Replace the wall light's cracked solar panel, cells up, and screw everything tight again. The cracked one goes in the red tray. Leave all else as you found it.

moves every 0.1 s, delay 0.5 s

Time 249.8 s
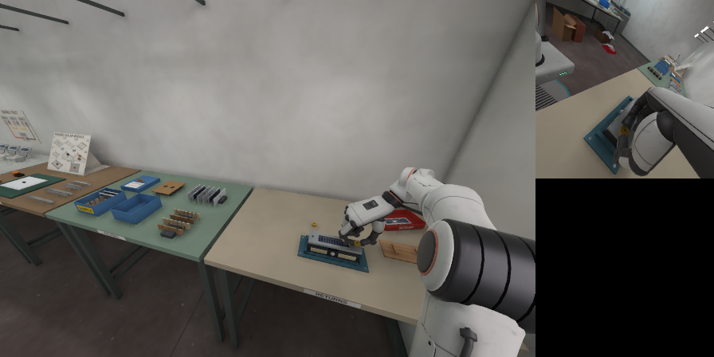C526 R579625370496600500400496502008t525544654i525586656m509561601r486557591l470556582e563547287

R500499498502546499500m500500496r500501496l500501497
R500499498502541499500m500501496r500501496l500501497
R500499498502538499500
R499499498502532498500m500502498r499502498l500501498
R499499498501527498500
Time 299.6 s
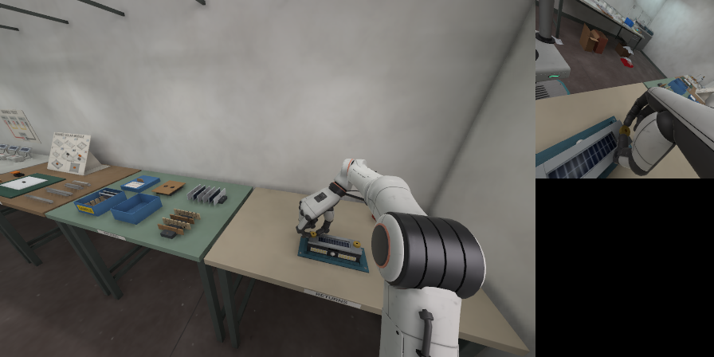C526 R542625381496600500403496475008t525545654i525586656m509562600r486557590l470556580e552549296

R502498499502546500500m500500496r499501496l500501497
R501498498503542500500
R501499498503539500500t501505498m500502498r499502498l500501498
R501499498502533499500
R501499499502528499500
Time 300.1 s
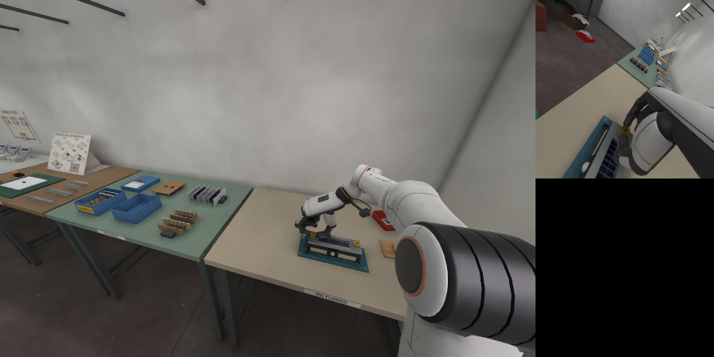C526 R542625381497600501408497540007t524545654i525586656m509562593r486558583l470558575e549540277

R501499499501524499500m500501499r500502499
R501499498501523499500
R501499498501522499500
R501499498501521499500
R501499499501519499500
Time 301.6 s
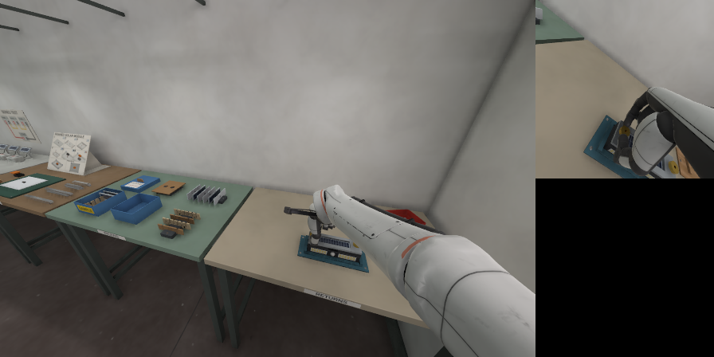C526 R544625381502600504532495595008t524545654i526585656m509564589r486561580l469559572e542537246

R500500499499545500500
R500500500499546499500
R499500500498548499500
R499501499498548500500
R499501499498549501500
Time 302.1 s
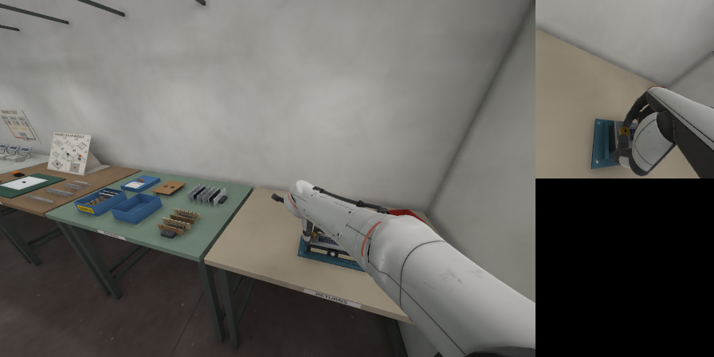C526 R544625380504600503585495553009t524545654i526585656m509564589r486561580l469559572e541537257

R499501499498538501500t501503499i500498499
R499501499498518501500t501500500i500499500
R500500499499494501500t500499500i500501500
R502499499499470500500t500498500i500501500
R502499498499456500500t500497500i500502500
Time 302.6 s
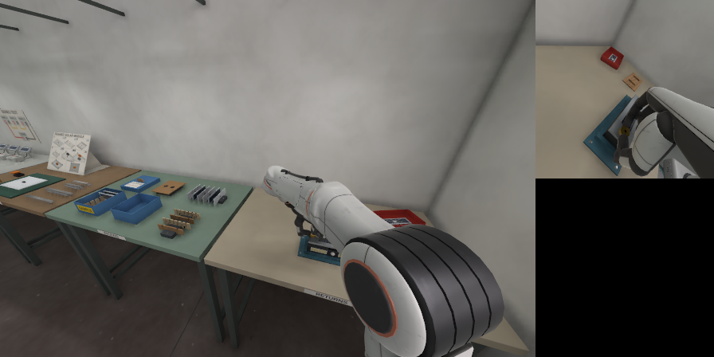C526 R543625380505600500594495467009t524544654i526585656m509564589r486561580l469559572e533544286

R501499498500452501500t500497500i500503500
R501499499500451501500t500496500i500504500
R501499499501452501500m500500501r500500501l500500501
R501499498501455501500t500501500i499503499m500499507r500500504l500499502
R501498498502458501500t500502500m500499508r500498505l501497508
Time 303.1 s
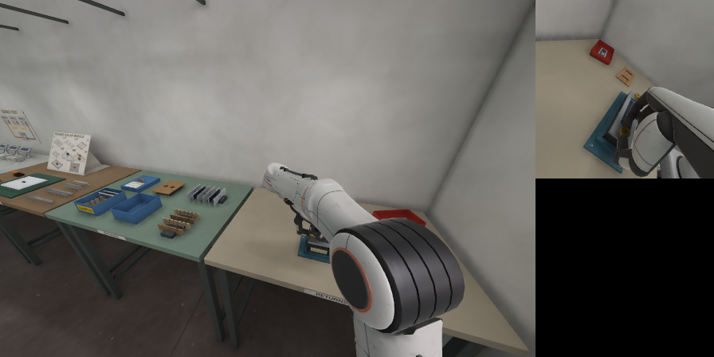C526 R544625380505600499600495496012t524542654i525587657m509564589r486561580l469559572e534541280

R501498499502461501500i499501500m500500508r500497509l501498505
R501499499501466501500m499500508r500499506l501498508
R501499500501473501500m499499507r500501505l501499506
R501498500502478501500m500500503r500500503l501498504
R501499500502480501500m500500502r500500503l501500502
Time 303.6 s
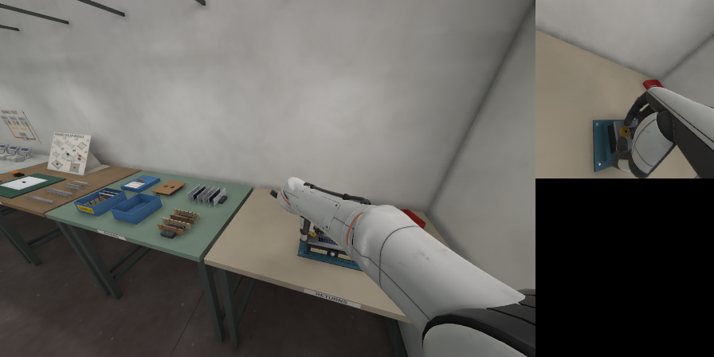C526 R544625380504600502562496578016t524540654i524592656m509563596r486560584l469557577e541536254

R502499500501480501500m500500502r500499502
R502499500500481501500r500499502
R501499500501481501500m500499502
R501499500501481501500r500499501
R501499500500481501500m500500501
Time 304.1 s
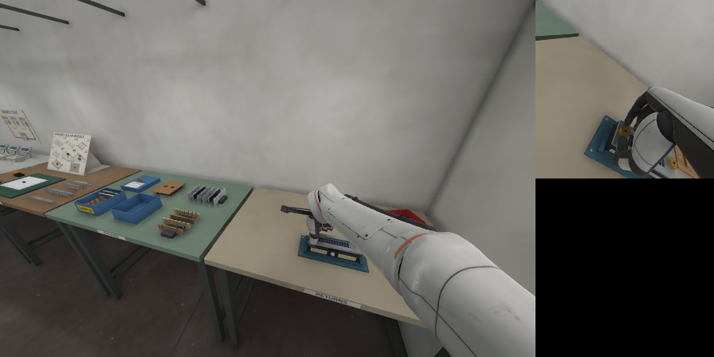C526 R543625381503600504522496597015t524541654i524592657m509563603r486559591l470555584e542537246

R501499501500481501500
R501499501500480501500
R501499500500477501500
R500499500500475501500
R500499501500474501500
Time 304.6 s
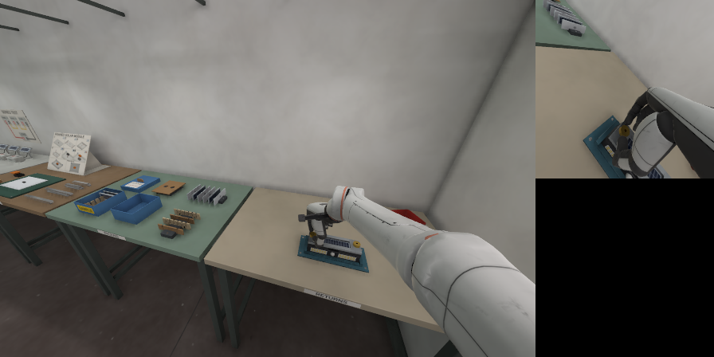C526 R543625381501600504486496599015t524541654i524592657m509561605r486557593l470555584e541536248

R500499501500472502500
R500500500499466502500
R500500500499461501500
R500500501499457501500
R499500501499454501500
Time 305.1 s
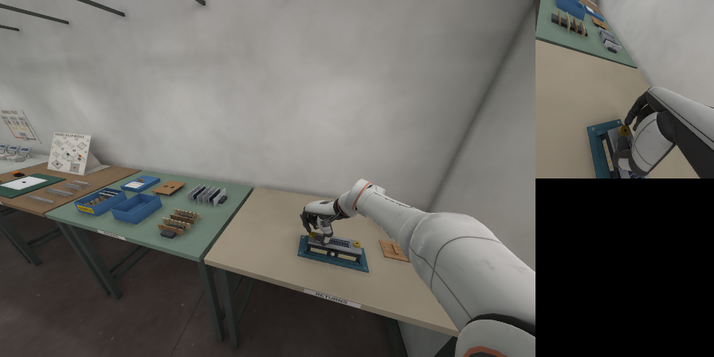C526 R543625381500600505445496583015t524541654i524592657m509562605r486557593l470555584e543537257

R499500500498453501500
R499500499498453500500
R500500500498464500500
R499500500497483501500
R500499499
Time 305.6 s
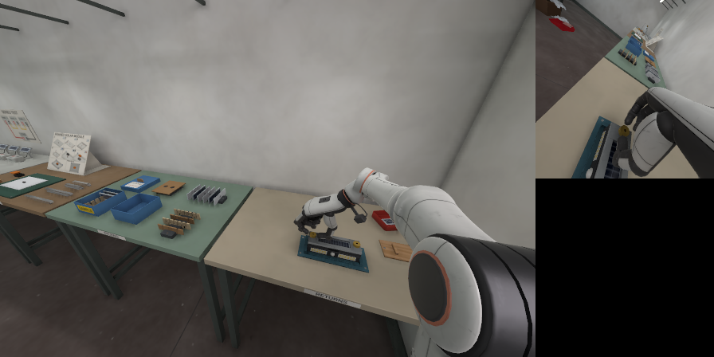C526 R542625381497600504403496523015t524541654i524592657m509562605r486557593l470555584e550541280

hold
hold
hold
R500499498
Rt500503500i500497500
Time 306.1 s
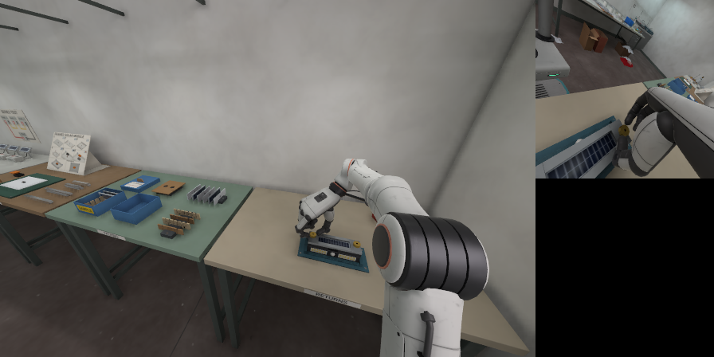C526 R542625381496600500404496473015t524541654i524592657m509562605r486557594l470555584e552549296

Rt500505500i501495500
Ri501495500
Ri501495500
Rt500497500i500495500
Rt500499500i500498499
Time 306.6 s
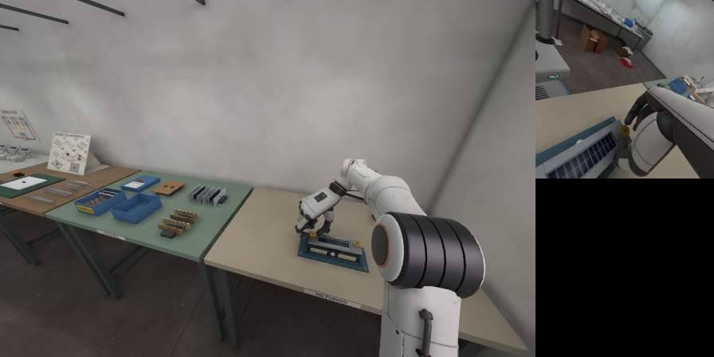C526 R542625381495600499404495473014t524541654i524592657m509562605r486557594l470555584e552549296

Rt500502499i500497498m500500497r500500498l500500498
Rt501505498i501496497m500499495r500500496l501500496
R501499499500501500500i501495497r500500496
R501499499500508500500t501506499i501494498m500500495r500500496l501501496
R501499499501517500500m500500495r500500496l501501496
R501499499501531500500r500500496
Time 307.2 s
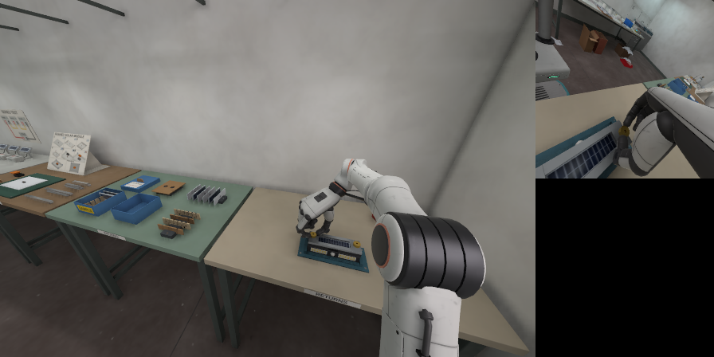C526 R542625381495600499404495473010t524543654i525587657m509562605r486557593l470556584e552549296

R501499499501542500500m500500496r500501496l500501497
R502499499501547500500t501505498m500500496r499501496l500501497
R502499498502546500500m500500496r499501496l500501497
R501499498502544500500m500501496r499501496l500501497
R501499498502541500500
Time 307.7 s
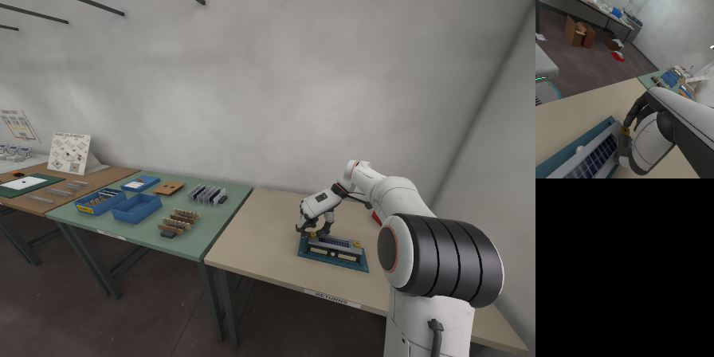C526 R542625381496600500400496499007t524545654i525586656m509561597r486557586l471557578e552545289

R501499498502537499500
R501499498502530499500m500502498r500502499l500501499
R500499498502525499500
R501500498501524499500
R500499498501524499500
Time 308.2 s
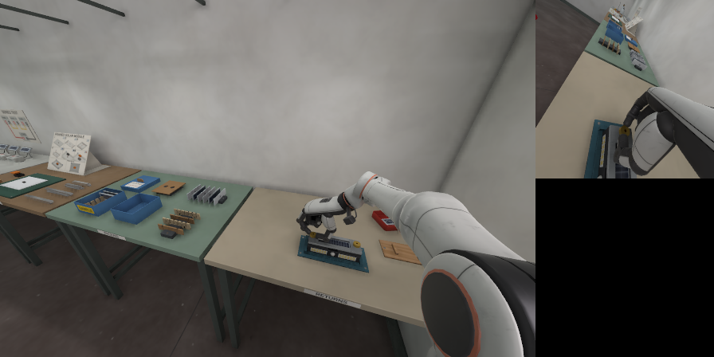C526 R543625381497600502432497573007t524545654i525586656m509562591r486558581l469558573e545537263

R500499499501521499500
R500499499501519499500
R500500499501519499500
R500500499501520499500
R500500499500519500500
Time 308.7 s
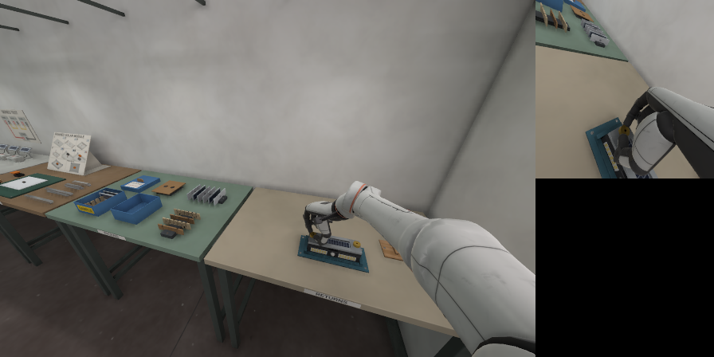C526 R543625381499600503476496597008t524545654i525586656m509564589r486560580l469559572e542536249

R500500499500520500500
R500500499500521499500
R500500499500521499500
R500500499499521499500
R500500499499526499500
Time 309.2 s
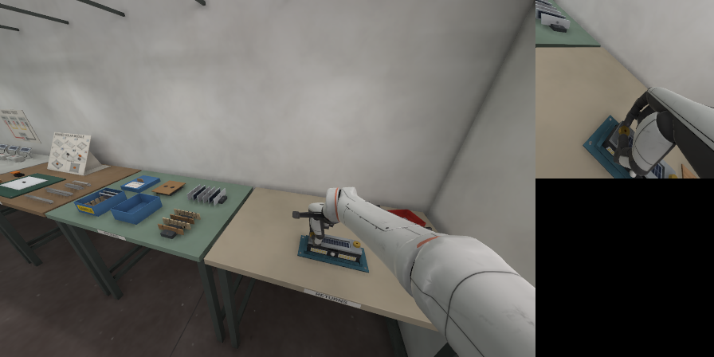C526 R543625381501600504513496599008t524545654i525586656m509564589r486560580l469559572e542537245

R500500499499534499500
R500500499499540499500
R499500499499544499500
R499500499499546499500
R499500499499547499500
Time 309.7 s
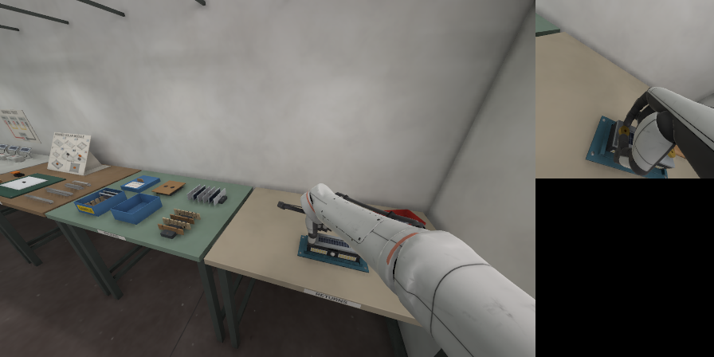C526 R544625380502600504553495585008t524545654i525586656m509564589r486560580l469559572e542536249

R499500499498548500500
R499501499498549500500
R499501499498544500500i501496499r500501499
R499501499498527501500t500501500i500499500r500501500
R500501499498505501500t500499500i500501500r500499500
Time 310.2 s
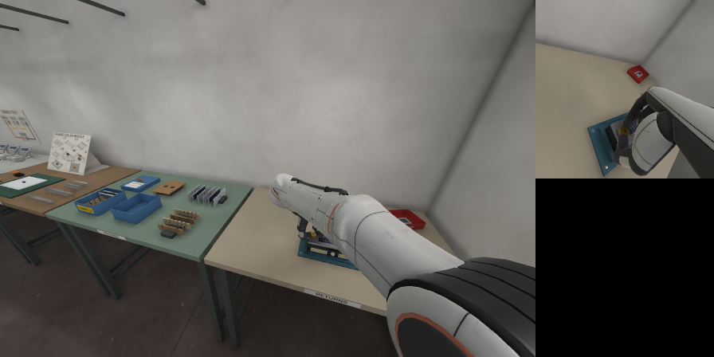C526 R544625380505600502598495519008t524545654i525585656m509564589r486560580l469559572e536539271

R501501498498479501500t500498500i499501500r500499500
R501500499499460500500t501498500i500502500
R501499498500452500500t500498500i500503500
R501499498501452501500t500496500i500504500
R501499499501453501500
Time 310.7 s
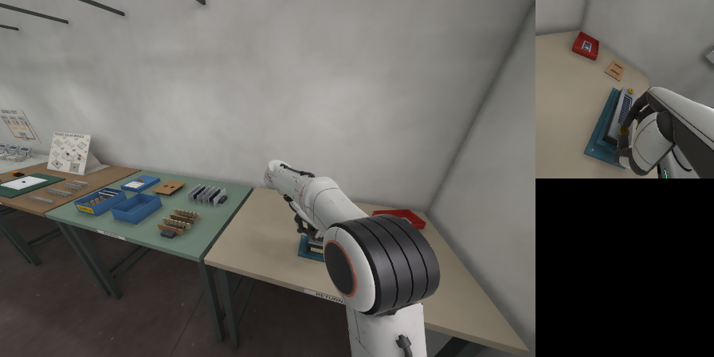C526 R543625380505600499592495462009t524544654i525586657m509564589r486560580l469559572e532546290

R501498499501453501500t500499500i499503500m500498507r500500505l500499502
R501498499501456500500t500501500m500499508r500499505l501497508
R501498499502461501500m500499508r500498510l501498506
R501499499501464501500m500500509l502497505
R501498499501470501500m500500508r500499506l501498504
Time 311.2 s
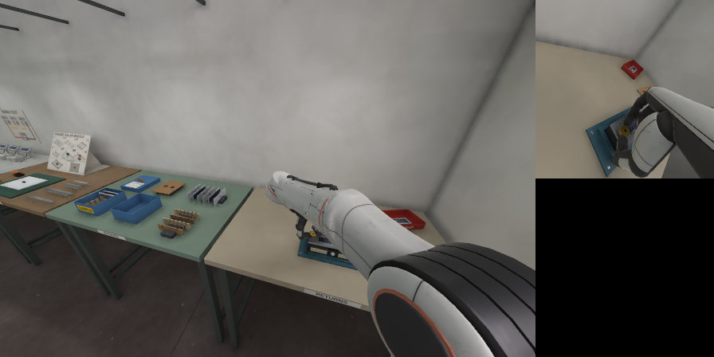C526 R544625380505600500591495542016t524540654i525590657m509564589r486560580l469559572e538537265

R501498500502476501500m500500506l501498504
R501499500502480501500r499500503
R501499500501481501500m500500502l500500502
R501499499500481501500l500501502
R502499500500481501500r500500501
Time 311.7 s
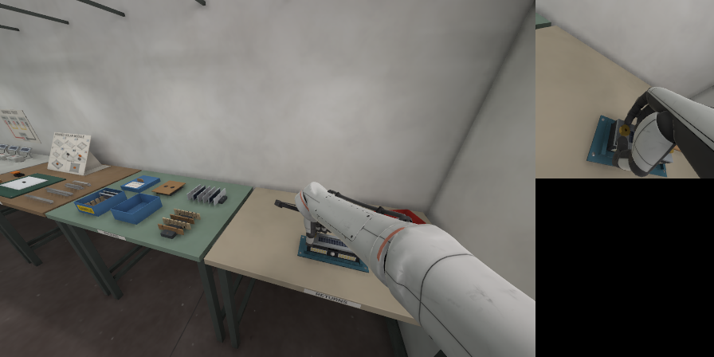C526 R544625380504600502540496592015t524540654i524592657m509562602r486557590l470555580e542536248

R501499500501481501500
R501499500501481501500
R501499500500481501500
R500499501500480501500
R500499501500478501500
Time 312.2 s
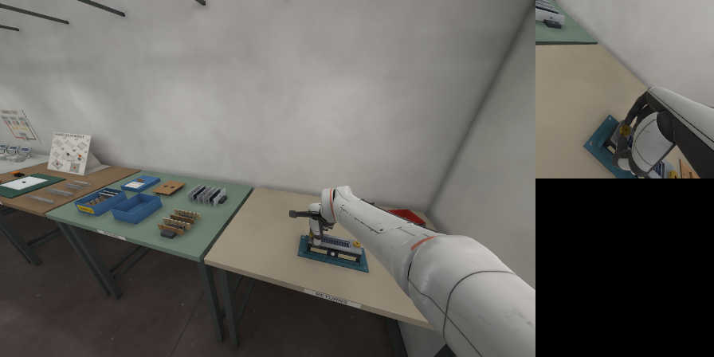C526 R543625380502600504503496600015t524540654i524592657m509562605r486557593l470555584e542537246

R501499500500476501500
R500499500500474501500
R500499501500473501500
R500499501500469501500
R500499500499463501500
